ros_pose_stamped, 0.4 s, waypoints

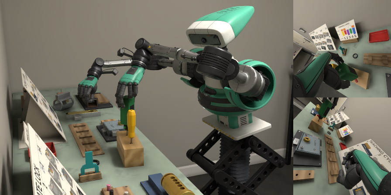R 586 -315 107, 22 20 -95, 51 81 29, 8, tips 17 31 106, 18 63 107, 7 43 74, -10 41 66, -21 39 59. L 519 68 207, 2 -3 -100, -79 -62 0, 62, tips 15 -8 125, 23 -85 125, 6 -86 125, -10 -40 66, -21 -39 60. Base. Camera 922 1314 577, -35 -90 -26, -93 37 -1
right_pose: {position: {x: 0.5864, y: -0.3148, z: 0.1074}, orientation: {x: 0.278, y: 0.949, z: 0.128, w: 0.081}}
right_gripper: {position: 0.0076}
right_thumb: {thumb_x: 0.0174, thumb_y: 0.0306, thumb_z: 0.1063}
right_index: {index_x: 0.0177, index_y: 0.0633, index_z: 0.1074}
right_middle: {middle_x: 0.0065, middle_y: 0.0431, middle_z: 0.0736}
right_ring: {ring_x: -0.0101, ring_y: 0.0406, ring_z: 0.0658}
right_little: {little_x: -0.0215, little_y: 0.0389, little_z: 0.0595}
left_pose: {position: {x: 0.5185, y: 0.0679, z: 0.2065}, orientation: {x: 0.899, y: -0.437, z: 0.014, w: 0.007}}
left_gripper: {position: 0.0620}
left_thumb: {thumb_x: 0.0150, thumb_y: -0.0085, thumb_z: 0.1248}
left_index: {index_x: 0.0234, index_y: -0.0853, index_z: 0.1253}
left_middle: {middle_x: 0.0064, middle_y: -0.0856, middle_z: 0.1255}
left_ring: {ring_x: -0.0098, ring_y: -0.0400, ring_z: 0.0662}
left_little: {little_x: -0.0211, little_y: -0.0386, little_z: 0.0598}
base: {forward: 0.0000, left: 0.0000, turn_left: 0.000}

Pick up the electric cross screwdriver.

right_pose: {position: {x: 0.5866, y: -0.3147, z: 0.1071}, orientation: {x: 0.278, y: 0.949, z: 0.128, w: 0.081}}
right_gripper: {position: 0.0078}
right_thumb: {thumb_x: 0.0173, thumb_y: 0.0304, thumb_z: 0.1062}
right_index: {index_x: 0.0180, index_y: 0.0624, index_z: 0.1073}
right_middle: {middle_x: 0.0065, middle_y: 0.0432, middle_z: 0.0738}
right_ring: {ring_x: -0.0102, ring_y: 0.0407, ring_z: 0.0656}
right_little: {little_x: -0.0212, little_y: 0.0390, little_z: 0.0594}
left_pose: {position: {x: 0.5188, y: 0.0678, z: 0.1960}, orientation: {x: 0.899, y: -0.438, z: 0.014, w: 0.008}}
left_gripper: {position: 0.0617}
left_middle: {middle_x: 0.0064, middle_y: -0.0857, middle_z: 0.1255}
left_ring: {ring_x: -0.0098, ring_y: -0.0400, ring_z: 0.0660}
left_little: {little_x: -0.0209, little_y: -0.0386, little_z: 0.0598}
